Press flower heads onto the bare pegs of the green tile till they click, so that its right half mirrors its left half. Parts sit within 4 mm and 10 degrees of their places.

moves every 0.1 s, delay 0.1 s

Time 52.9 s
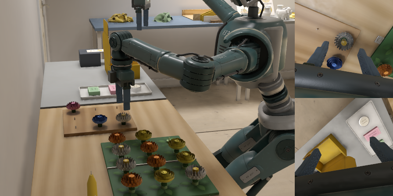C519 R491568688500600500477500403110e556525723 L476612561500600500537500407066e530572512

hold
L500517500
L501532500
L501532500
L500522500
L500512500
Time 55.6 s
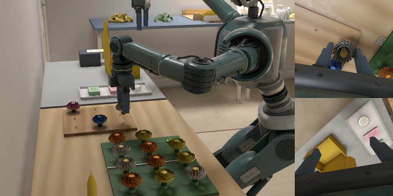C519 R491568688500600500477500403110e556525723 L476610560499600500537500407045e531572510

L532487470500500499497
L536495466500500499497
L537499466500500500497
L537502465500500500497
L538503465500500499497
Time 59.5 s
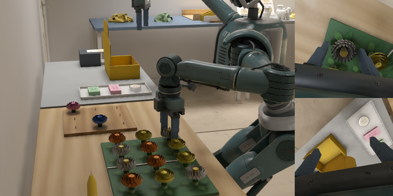C519 R491568688500600500477500403110e556526722 L512624526500600500537500407066e580575495

L500482500
L499469501
L499460503
L498457509
L496459518
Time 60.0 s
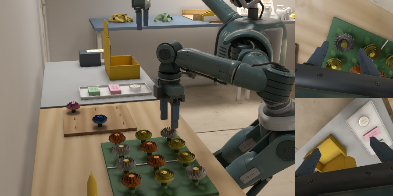C519 R491568688500600500477500403110e556526722 L512609527500600500537500407066e576574495

L495466524
L495476523
L496486517
L498494508
hold
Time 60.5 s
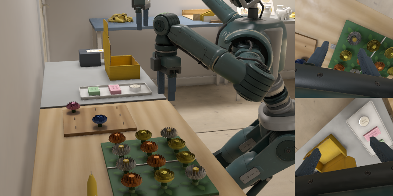C519 R491568688500600500477500403110e556526722 L510595537500600500536500407066e563573497

hold
hold
hold
hold
hold
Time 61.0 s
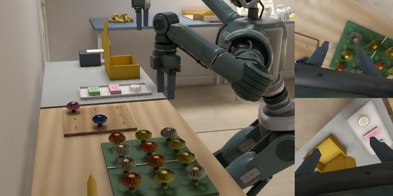C519 R491568688500600500477500403110e556526722 L510595537500600500536500407066e563573497

hold
hold
hold
hold
hold
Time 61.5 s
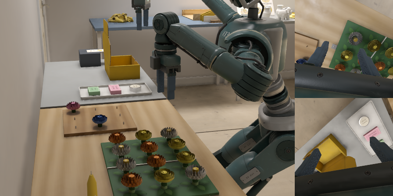C519 R491568688500600500477500403110e556526722 L510595537500600500536500407066e563573497

done
